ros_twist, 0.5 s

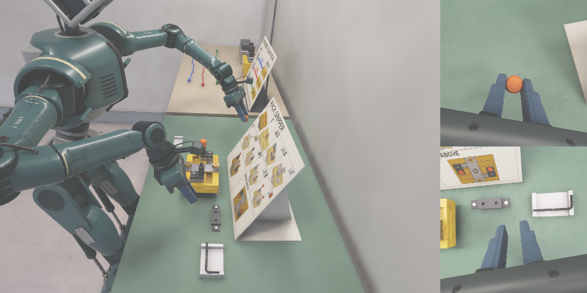R 389 -315 157, 45 8 -89, 17 -98 0, 18. L 574 257 105, 49 -18 -86, -39 -92 -3, 22. Base. Camera 435 -957 705, 3 85 -53, 100 -1 5

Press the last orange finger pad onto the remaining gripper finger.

right_twist: {linear: {x: 0.000, y: 0.000, z: 0.000}, angular: {x: 0.00, y: 0.00, z: 0.00}}
right_gripper: {position: 0.018}
left_twist: {linear: {x: -0.088, y: -0.206, z: 0.066}, angular: {x: 0.01, y: 0.01, z: -0.30}}
left_gripper: {position: 0.000}
cmd_vel: {linear: {x: 0.000, y: 0.000}, angular: {z: 0.000}}
